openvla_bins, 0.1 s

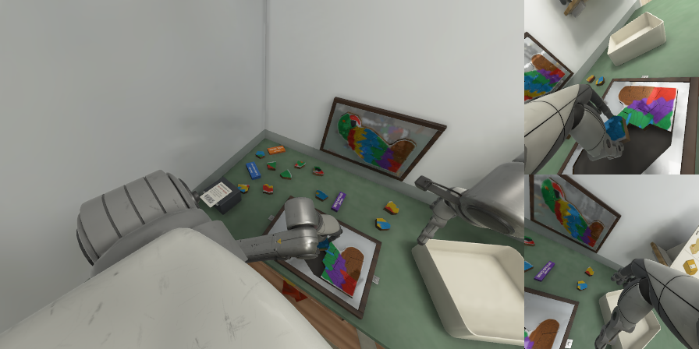R 405 115 457, 0 68 73, 77 -47 44, 104, tips 9 -10 133, 25 112 135, 7 113 135, -11 113 131. L 207 231 647, 0 69 73, -96 21 -20, 30, tips 13 -16 134, 16 -78 136, 7 -48 69, -11 -46 62. Base. Head 50 47. Camera 719, 0 -68 -73

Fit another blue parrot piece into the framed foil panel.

128 128 128 128 128 128 255 128 128 128 128 128 128 128 128 128 128 128 128 127 136 126 128 108 108 37 127 127 129 128 128 128 128 128 128 128 128 128 128 128 128 128 128
